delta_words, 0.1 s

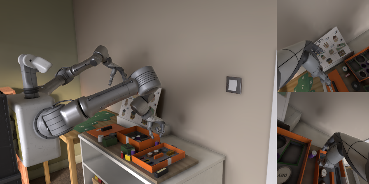R 84 555 1325, 1 100 -1, 94 0 35, 19, tips 15 26 134, 16 76 135, 7 47 80, -11 44 71. L -146 277 1597, 0 100 0, -79 0 -61, 104, tips 9 10 133, 25 -112 135, 6 -113 135, -11 -113 131. Base. Camera 665, -1 21 98, 100 4 0

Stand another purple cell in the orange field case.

R right 2 down 11 away 20 tipaway 1 ccw 5 close 3t500504499i500496499m500500500r500500500 L right 0 tipaway 0 B500500500
